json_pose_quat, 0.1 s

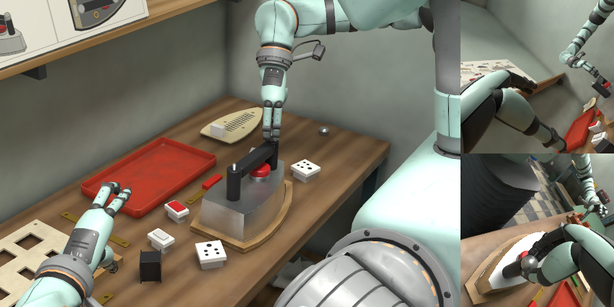R 460 -270 141, 0 1 -100, -40 92 0, 19, tips 13 23 104, 20 54 105, 5 54 105. L 447 137 166, 34 -78 -53, -22 49 -85, 81, tips 13 10 103, 18 -89 104, 3 -90 105. Base. Camera -43 596 650, 49 -72 -49, -82 -58 3
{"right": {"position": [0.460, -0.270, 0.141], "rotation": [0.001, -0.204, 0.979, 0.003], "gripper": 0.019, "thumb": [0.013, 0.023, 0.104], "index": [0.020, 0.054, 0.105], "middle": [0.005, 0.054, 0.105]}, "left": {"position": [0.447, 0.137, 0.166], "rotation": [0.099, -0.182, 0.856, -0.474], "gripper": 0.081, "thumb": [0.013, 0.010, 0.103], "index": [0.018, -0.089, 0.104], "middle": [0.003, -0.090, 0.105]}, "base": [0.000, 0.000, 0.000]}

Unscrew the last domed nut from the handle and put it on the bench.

{"right": {"position": [0.461, -0.271, 0.140], "rotation": [0.003, -0.407, 0.913, -0.002], "gripper": 0.001, "thumb": [0.014, 0.038, 0.100], "index": [0.019, 0.049, 0.103], "middle": [0.005, 0.048, 0.102]}, "left": {"position": [0.447, 0.138, 0.166]}}
